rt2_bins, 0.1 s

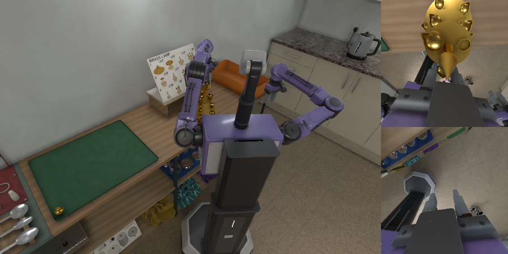R 456 -308 1029, 0 0 -100, 42 -91 0, 42. L 523 92 1119, -19 -8 -98, 39 -92 0, 36. Base. Camera -675 296 1832, 74 -8 -67, -7 -100 4

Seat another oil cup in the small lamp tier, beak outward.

0 128 128 128 128 128 128 141 128 128 126 129 128 128 254 128 128 128
